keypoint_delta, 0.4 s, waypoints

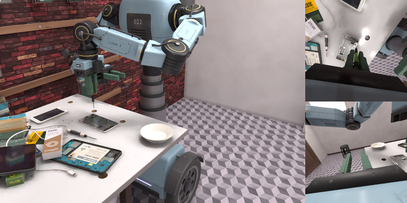R -137 307 980, 84 0 -54, -54 1 -84, 28. L -220 319 848, 0 100 0, 42 0 91, 14. Camera 427, 0 39 92, 100 0 0

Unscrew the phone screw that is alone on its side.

R500500500501500500501499500 L515487514504500477496500524
